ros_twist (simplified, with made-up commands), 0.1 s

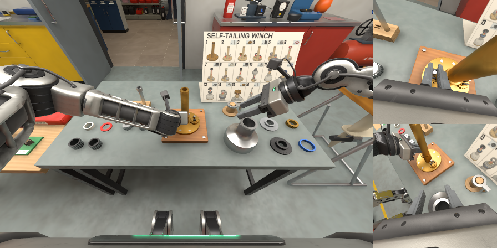R 428 -193 175, 27 58 -76, 90 -43 -1, 49. L 507 49 68, 77 -2 -64, -1 -100 2, 12. Base. Head 0 50. Camera 117 0 471, 64 0 -77, 0 -100 0

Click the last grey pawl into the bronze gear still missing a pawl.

right_twist: {linear: {x: 0.000, y: 0.000, z: 0.000}, angular: {x: 0.00, y: 0.00, z: 0.00}}
right_gripper: {position: 0.049}
left_twist: {linear: {x: -0.003, y: -0.001, z: -0.033}, angular: {x: 0.00, y: 0.00, z: 0.00}}
left_gripper: {position: 0.000}
cmd_vel: {linear: {x: 0.000, y: 0.000}, angular: {z: 0.00}}
head: {pan: 0.00, tilt: 0.00}
